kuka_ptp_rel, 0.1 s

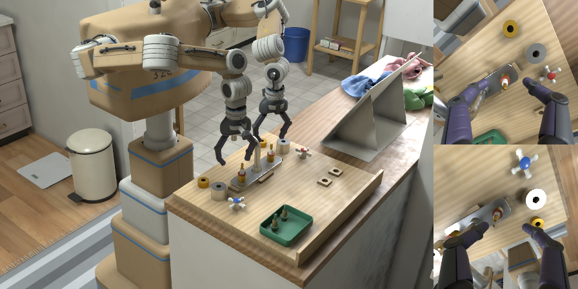R joints 111 0 -115 78 -69 24 -71, 431 -93 120, 1 0 -100, -53 -85 -1, 60, tips 0 -39 146, 0 38 147. L joints 109 -3 -116 70 -71 28 41, 435 85 119, -3 0 -100, 53 85 -1, 60, tips 0 39 146, 0 -38 146. Torso joints 545. Base. Camera 1218 -1111 960, -55 65 -52, 76 65 0

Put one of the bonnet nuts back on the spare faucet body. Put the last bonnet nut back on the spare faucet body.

R: PTP_REL {A1 1.24, A2 2.63, A3 -0.03, A4 5.27, A5 0.93, A6 -1.03, A7 -4.08}
R: GRIP(61.2)
L: PTP_REL {A1 0.85, A2 2.87, A3 0.67, A4 6.26, A5 0.65, A6 -2.04, A7 9.71}
L: GRIP(61.2)
